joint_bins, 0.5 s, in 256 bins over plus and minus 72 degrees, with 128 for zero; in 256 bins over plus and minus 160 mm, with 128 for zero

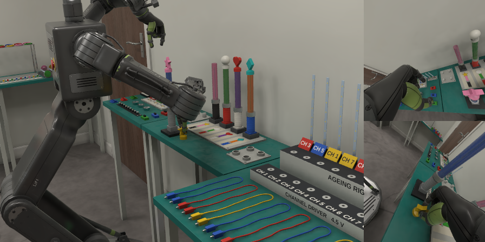R joints 54 29 -78 99 74 -55 -27, 397 10 793, 0 0 -100, 3 100 0, 0, tips 15 37 124, 16 58 125, 7 44 68, -10 40 60, -21 39 54. L joints 125 51 -94 133 86 -104 106, 376 206 1118, 0 0 -100, -87 -50 0, 28, tips 15 -17 125, 15 -77 126, 6 -44 74, -10 -40 66, -21 -39 60. Torso joints 413. Base. Camera -184 -1518 1352, 34 89 -31, 93 -37 -6

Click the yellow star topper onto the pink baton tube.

130 128 129 130 128 126 132 0 128 128 128 128 128 128 128 128 126 128 129 126 127 129 126 128 128 128 128 128 128 128 77 128 128 128 128 128 128 128 128 128 128 128 128 128 128 128 128 128 128 128
